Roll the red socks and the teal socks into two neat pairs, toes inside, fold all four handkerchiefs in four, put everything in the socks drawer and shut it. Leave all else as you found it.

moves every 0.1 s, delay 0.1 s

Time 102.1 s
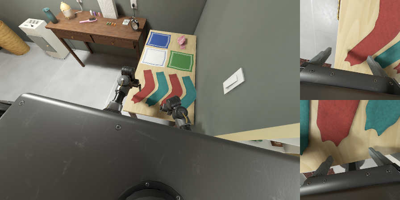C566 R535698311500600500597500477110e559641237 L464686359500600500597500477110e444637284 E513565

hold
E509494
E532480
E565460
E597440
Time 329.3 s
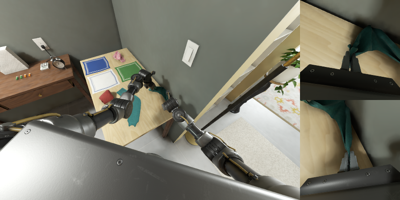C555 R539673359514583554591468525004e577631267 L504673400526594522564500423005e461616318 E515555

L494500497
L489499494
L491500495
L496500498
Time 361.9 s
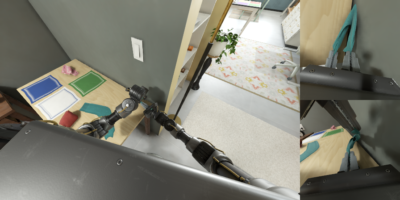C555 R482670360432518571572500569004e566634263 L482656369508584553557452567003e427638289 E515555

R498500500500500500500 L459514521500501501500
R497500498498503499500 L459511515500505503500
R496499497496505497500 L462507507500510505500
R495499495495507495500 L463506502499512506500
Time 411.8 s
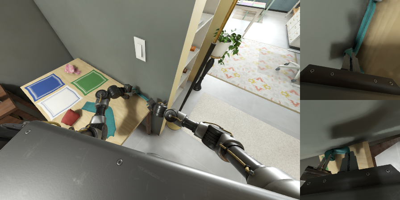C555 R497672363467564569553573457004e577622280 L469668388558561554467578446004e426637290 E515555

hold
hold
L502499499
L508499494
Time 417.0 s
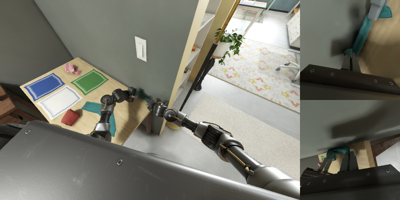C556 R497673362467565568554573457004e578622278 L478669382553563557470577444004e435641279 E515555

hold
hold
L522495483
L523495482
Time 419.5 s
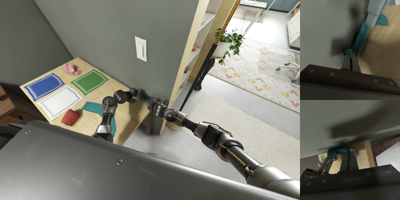C556 R497673362467565568554573457004e578622278 L480669379552563558470577443004e437641277 E515555

hold
hold
L512495490
L501495499
L493494505
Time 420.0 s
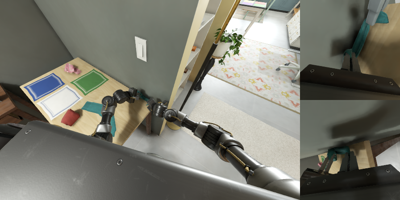C556 R497673362467565568553573457004e578622279 L478669382554562556469577444004e434641281 E515555

R501498497 L487496508e486492521
L490497506
L495498502
R500499499
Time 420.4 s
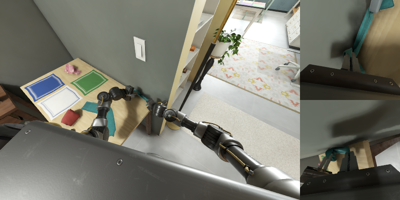C555 R496673363466564569553573458004e576622280 L473668385558562554468578446004e429638287 E515555

L500499499
hold
L502499499
R502499499 L514499490
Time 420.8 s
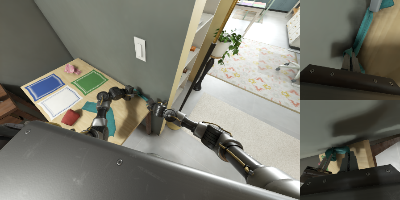C555 R496673363466564569553573458004e576622280 L473668385558562554468578446004e429638287 E515555

L528499479
R502499499 L526499480
L518498486
L516497488
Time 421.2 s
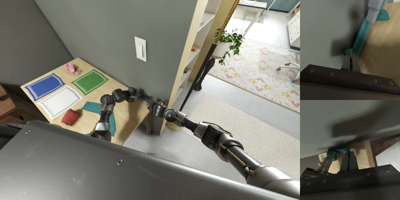C556 R497673362466565568553573457004e577622279 L479668381555562556469577444004e434641280 E515555

R503497497
R504497497 L515496488
hold
hold
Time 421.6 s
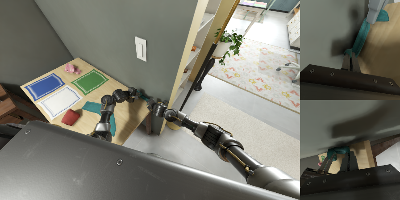C556 R497673362466565568553573457004e578622279 L479668381554562556469577444004e434641280 E515555

hold
L518496486
L520496484
R502497496 L520496484
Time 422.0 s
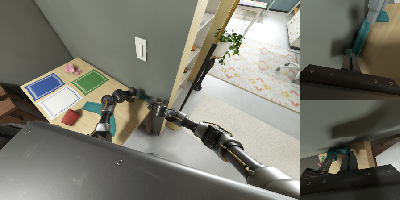C556 R497673362467565568554573457004e578622278 L479668380554563557469577444004e435641279 E515555

R502497496
hold
hold
L521496483
L522496482
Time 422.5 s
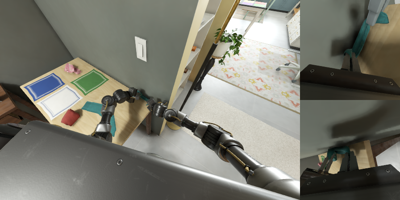C556 R497673362467565568554573457004e578622278 L480668380553563557470577444004e435641278 E515555

hold
L522495483
hold
hold
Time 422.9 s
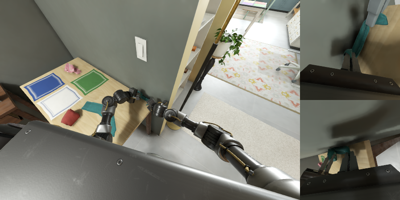C556 R497673362467565568554573457004e578622278 L480669380553563557470577444004e436641277 E515555

hold
L523495482
L524495481
hold
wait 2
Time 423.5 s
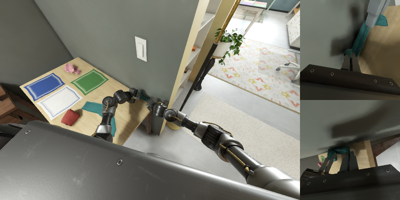C556 R497673362467565568554573457004e578622278 L481669379552563558470577443004e436641277 E515555

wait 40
L525494481e505500501
L526494480e506500500
hold
hold
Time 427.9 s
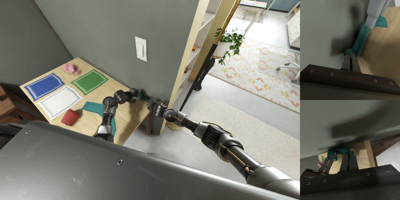C556 R497673362467565568554573457004e578622278 L481668379552563558470577443004e438642276 E515555

L524495481
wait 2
L526495480
hold
L526495480
hold
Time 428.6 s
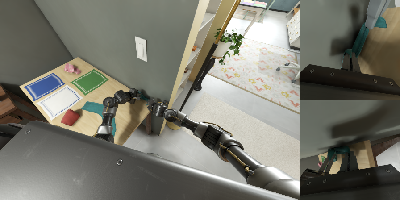C556 R497673362467565568554573457004e578622278 L481669379552563558470577443004e438642275 E515555

hold
hold
L513494490
L501494499
L491494506
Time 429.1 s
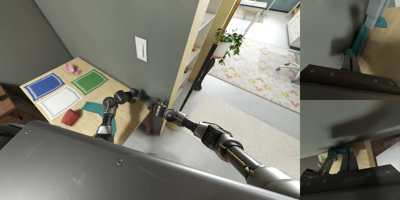C556 R497673362467565568554573457004e578622278 L480669380553562557470577444004e435641279 E515555

L484495510
L481494507498500498500e489495513
R499500499 L480492501496494498500
L482490498495491498500
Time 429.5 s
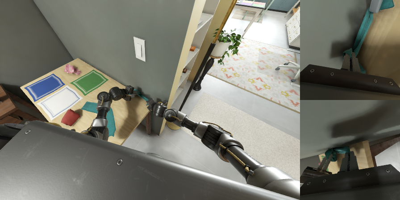C555 R496673363466564569553573458004e576622280 L471667385556562554470577443004e429639286 E515555

R500499499 L484490497496491499500
L490493498497494499500
hold
hold
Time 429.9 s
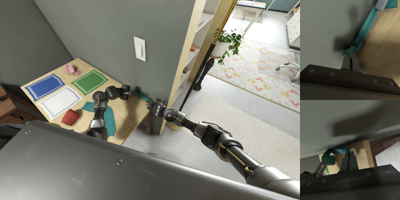C555 R496673363466564569553573458004e576622280 L466663385552564557478574437004e428639286 E515555

R502499499 L502500500
R502499499
hold
hold
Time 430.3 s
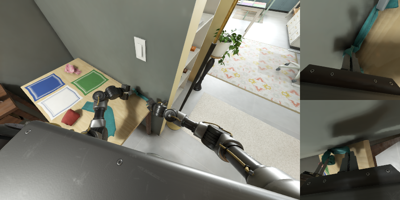C555 R496672363466564569553573458004e576622280 L466664385552564557478574436004e428639286 E515555

hold
L501499499
hold
hold
hold
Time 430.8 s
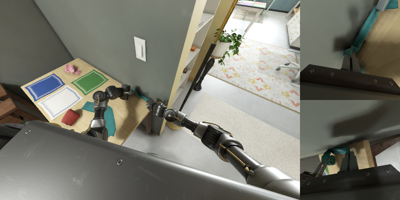C555 R496672363466564569553573458004e576622280 L466663385552564557478574436004e428639286 E515555

R500499500 L500496502501498494500
R499499501 L500494504502495487500
R498499501 L500493505503493483500
R498499501 L499492505503493483500
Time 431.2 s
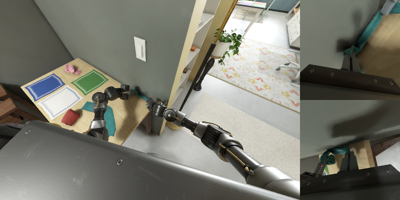C555 R496672364466564569553573458004e576622280 L466662386557555561493577437004e429640283 E515555

R498499501 L499492505503493483500e512503491
R498499502 L500492505503493483500e514503492
L500492505503493483500e513503492
R499499501 L499493504502493484500
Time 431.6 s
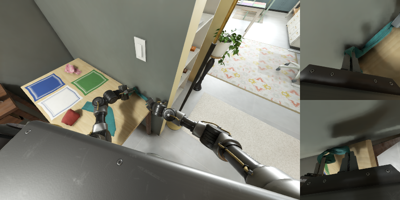C555 R495672364466564569553573457004e574622281 L466659388562538569519578441004e434641280 E515555

R498499502 L497492505500494485500
R496499502 L497493505498495487500
R496500502 L497493506498495488500
R497500503 L497493506498495488500
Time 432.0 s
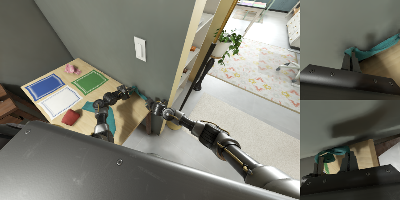C555 R494672365466564569553573457004e573621281 L465656391562527574538572441004e437641280 E515555

R497499503 L497492506497495488500
R496498502 L497492505497495489500
L498495503499497493500
L499497500
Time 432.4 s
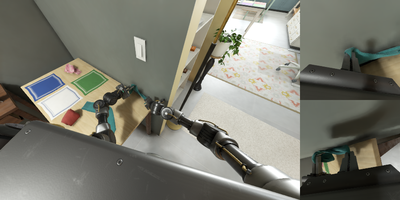C555 R492672366466564569553573457004e571621282 L464654393561521576551563441004e439641281 E515555

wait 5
R501500499
hold
hold
hold
L503489497
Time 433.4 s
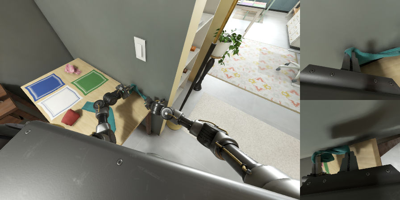C555 R492672366466564569553573457004e571621282 L464654393561521576551563442004e439641281 E515555

L505482495
L505484495
R501498498
hold
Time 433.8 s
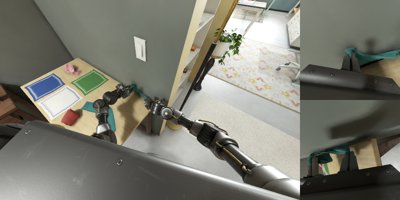C556 R492673366466565569553573457004e571621281 L465651391560523576551562440004e440641279 E515555

L501490497
Le504499501
hold
hold
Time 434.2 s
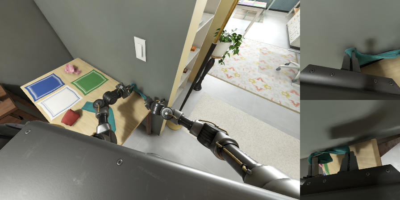C556 R493672366466565569553573457004e572621281 L465651392560524576551562440004e441641280 E515555

hold
hold
L503485496
L504481495
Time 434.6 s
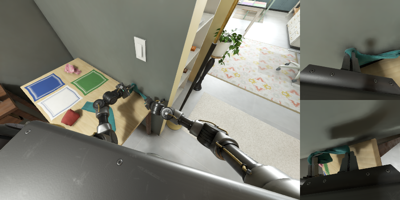C556 R493673366466565569553573457004e572621281 L465651392560524576551562440004e441641280 E515555

L504482495
hold
hold
hold
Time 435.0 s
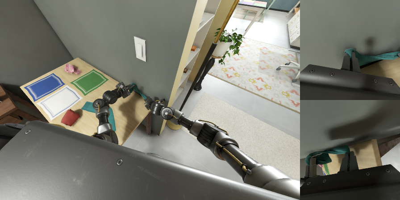C556 R493673365466565568553573457004e572621280 L466650391560525576551561440004e442641279 E515555

L504481495
L505478494
L504479494
L503480494506501497500
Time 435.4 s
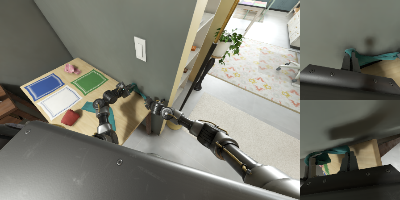C556 R493673365466565568553573457004e572621280 L466649390560526576551561439004e442641278 E515555

hold
hold
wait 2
L504478494
L505476494
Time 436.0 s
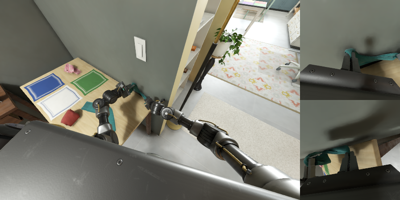C556 R493673365466565568553573457004e572621280 L466649390559527576551560439004e442641278 E515555

L505477494
hold
hold
L505476493
L506474493
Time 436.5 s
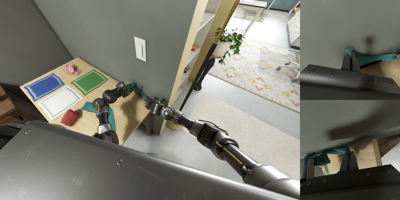C556 R493673365466565568553573457004e572621280 L466648390559527576551560439004e443641278 E515555

L506474493
hold
hold
L506473492
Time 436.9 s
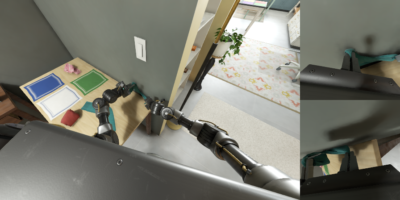C556 R493673365466565568553573457004e572621279 L467648389559528576551560438004e443641277 E515555

L507472492
L507472492
hold
hold
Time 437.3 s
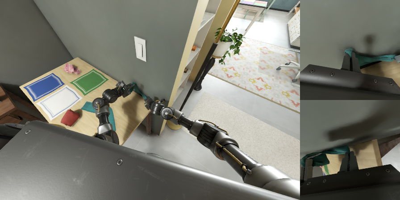C556 R493673365467565568553573457004e572621279 L467647389559529576551559438004e443641277 E515555

L502486495
L498499498
L495509500
L493516502e494500504
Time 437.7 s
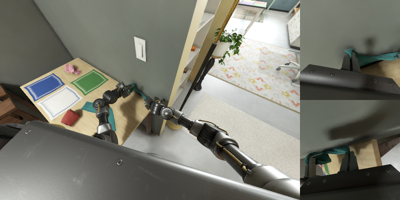C555 R493673366466564569553573457004e571621281 L465651392560523576552562441004e440641280 E515555

L495513502
hold
hold
hold
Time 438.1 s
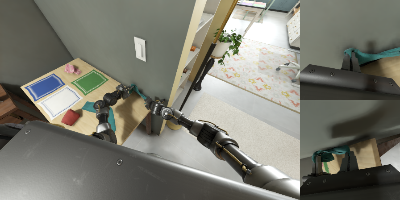C555 R493673366466564569553573457004e571621282 L464655393561521577552563442004e439641281 E515555

hold
hold
hold
hold
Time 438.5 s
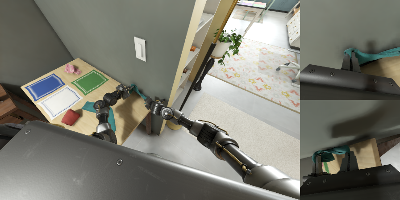C555 R493672366466564569553573457004e571621282 L464655393561521577552563442004e439641281 E515555

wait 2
R493478499504500503500e504497502
R485457498507499506500e507495504
R481447497508499507500e507495505
R483451497508499506500e504496505
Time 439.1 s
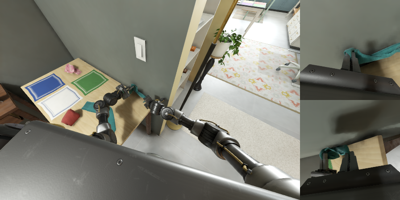C555 R489661366463558572549578462004e573620283 L464655393561521577552563442004e439641281 E515555

R489468498506499504500e502497503
hold
hold
R501499499
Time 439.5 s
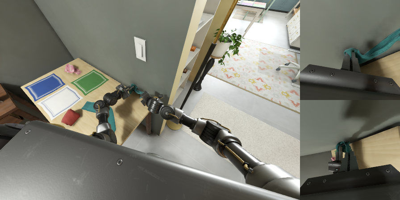C555 R485651365460552575546583468004e574619284 L464655393561521577552563442004e440641281 E515555

hold
hold
R502497496
R504494492
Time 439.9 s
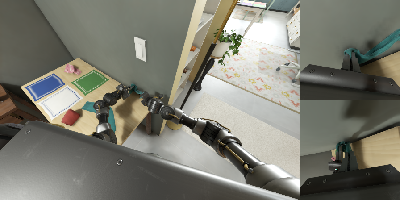C555 R485650365460552575546583468004e575619283 L464655393561521577552562442004e440641281 E515555

R505493490
R505493491
R503495494
hold
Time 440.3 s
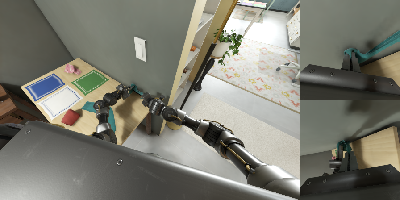C555 R487648362459552575546583468004e577620282 L464655393561521577552563442004e439641281 E515555

hold
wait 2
R502498497
R503496495
R504496494
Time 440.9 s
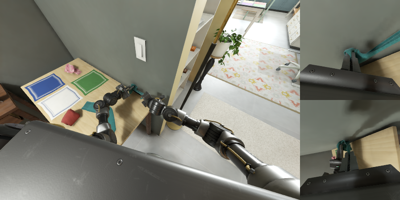C555 R487648361459552575546583468004e577620282 L464655393561521577552562442004e439641281 E515555

R504496494
hold
R501497497
hold
